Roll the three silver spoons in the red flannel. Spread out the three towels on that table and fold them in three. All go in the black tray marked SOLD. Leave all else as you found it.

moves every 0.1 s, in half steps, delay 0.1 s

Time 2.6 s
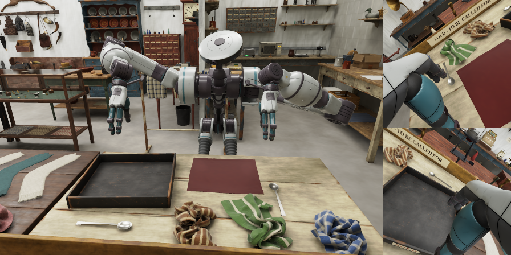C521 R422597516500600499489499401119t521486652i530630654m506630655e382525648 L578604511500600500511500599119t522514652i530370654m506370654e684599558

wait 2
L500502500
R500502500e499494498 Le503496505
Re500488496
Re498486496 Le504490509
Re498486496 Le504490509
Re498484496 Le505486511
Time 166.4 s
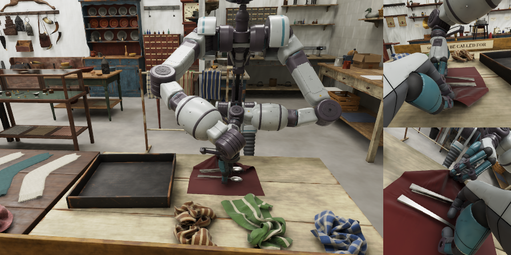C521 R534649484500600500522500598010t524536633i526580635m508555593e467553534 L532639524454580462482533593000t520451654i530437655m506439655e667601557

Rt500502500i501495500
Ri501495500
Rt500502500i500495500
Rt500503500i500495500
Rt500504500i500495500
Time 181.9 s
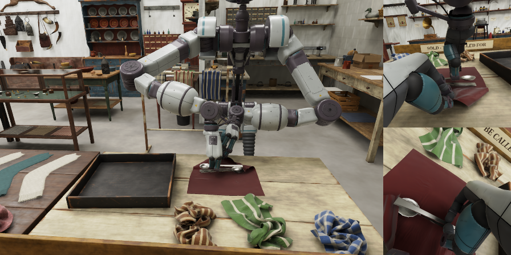C521 R524642498503596526490526404000t524544633i528567635m508555581e428552565 L532639524454580462482533593000t520451654i530437655m505439655e667601557

R498506501
R500504500
R500504500
R500504500
hold
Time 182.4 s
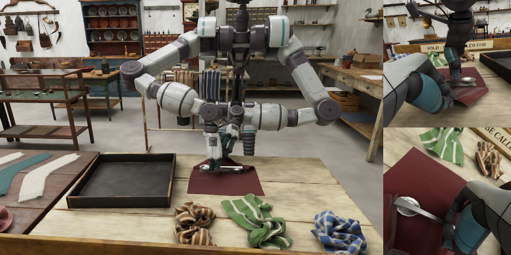C521 R524644498503596526490526404000t524544633i528567635m508555581e428552565 L532639524454580462482533593000t520451654i530437655m505439655e667601557

hold
hold
Rt501503499
Rt500501500i500499500
Rt500499500i500501500
hold
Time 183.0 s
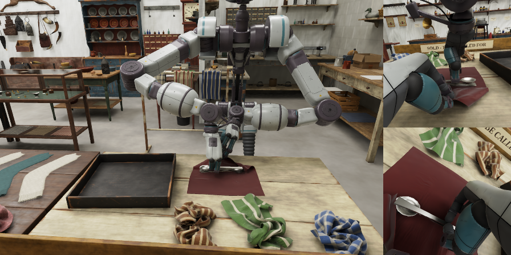C521 R524644498503596526490526404000t524544633i528567635m508555581e428552565 L532639524454580462482533593000t520451654i530437655m505439655e667601557

Rt500499500i500501500
Rt500498500i500502500m500500501
Rt500495500i499508500m500499506
Rt500492500i498511500m500500507
Rt500494500m500500507
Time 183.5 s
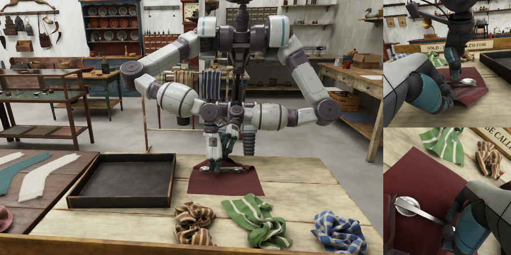C521 R524644498503596526490526404002t524541633i527572635m508554584e428552565 L532639524454580462482533593000t520451654i530437655m505439655e667601557

Rt500498500m500500506
Rt500501500i500501500m500500503
Rm500500503
hold
hold
Rm500500501
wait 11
R499492498
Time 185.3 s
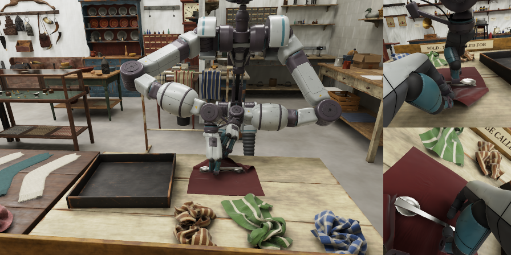C521 R524644498503596526490526404009t524538633i526579635m508554593e428552565 L532639524454580462482533593000t520451654i530437655m506439654e667601557

R499484498
R498478496
R498476496
R498472496
R498472496
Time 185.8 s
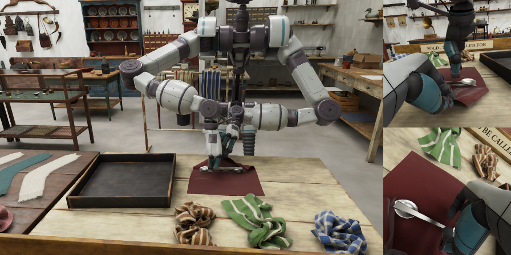C521 R523639497503596526490526404009t524538633i526579635m508554593e427551565 L532639524454580462482533593000t520451654i530436655m506439654e667601557

R496474497
R495476498
R490478498500498500500
R482478500497496499500e483480511
R470478501496492500500e475476521
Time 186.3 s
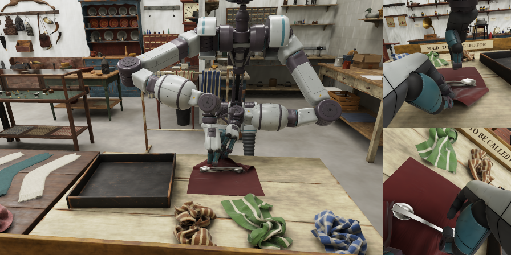C521 R522633497503597526491526404009t524538633i526579635m508554593e425548566 L532639524454580462482533593000t521451654i530436655m506439654e667601557

R462480503496488500500e469476533
R452480506493488499500e463476543
R445482507493486499500
R442482508493484499500
R438478506490482498500
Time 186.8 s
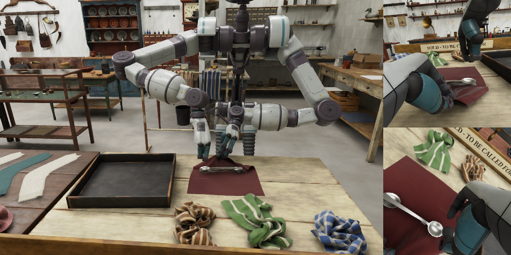C521 R509627498500598520503520402009t524538633i526579635m508554593e417541575 L532640524454580462482533593000t521451654i530436655m506439654e667601557

R437484508490482498500
R439486507493484499500
R443486506493484499500e471472554
R449488505493486499500e474470548
R458490505495490498500e480480541
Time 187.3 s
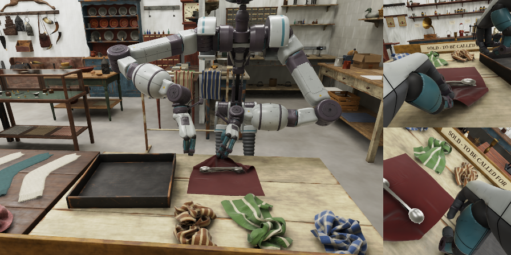C521 R493623500498599512519512402009t524538633i526579635m508554593e407534592 L532639524454580462482533593000t521451654i530436655m506439654e667601557

R467492505496492500500
R481494502497494499500
hold
hold
hold
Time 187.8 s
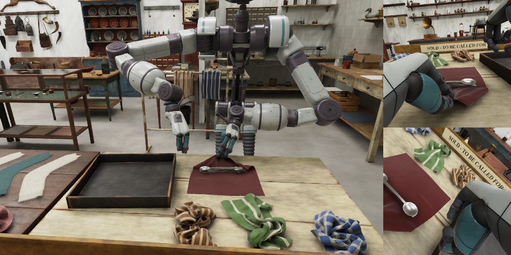C521 R487621500498600509524509403009t524538633i526579635m508554593e403531599 L532639524454580462482533593000t521451654i530436655m506439654e667601557

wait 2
Rt500499501i500501502
Rt501493508i499510511m500500509
Rt500477519i498528519m498515539
Rt502463519i501540516m497541556
Rt499458510i504535507m498566548
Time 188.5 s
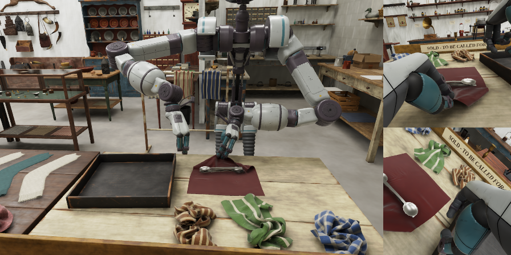C521 R487621500498600509524509403022t524530642i525591648m508555606e403531599 L532639524454580462482533593000t521451654i530436655m506439654e667601557

Ri506524499m499557524
Rt497485498m500534507
Rt497494499m500518501
hold
Rm500506499
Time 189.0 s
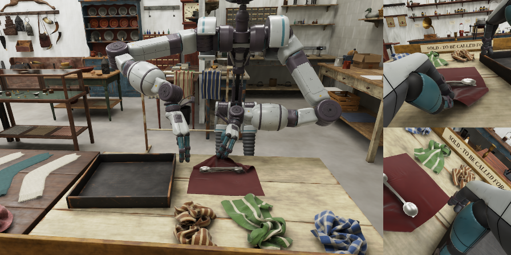C521 R487621500498600509524509403119t522488652i530630653m506625655e403531599 L532639524454580462482533593000t521451654i530436655m506439654e667601557

Rt500508501i500497501m500497499 L499498498502500499500
R499500503t500511501i500494501m500492499 L500494496504502500500
R498500505t500511501i500491501m500489500 L501488493506506499500
R498498505498500501500t500510500i500490500m500489500 L503484492508506498500
R501498506t500510500i500490500m500489500 L502482490510506497500
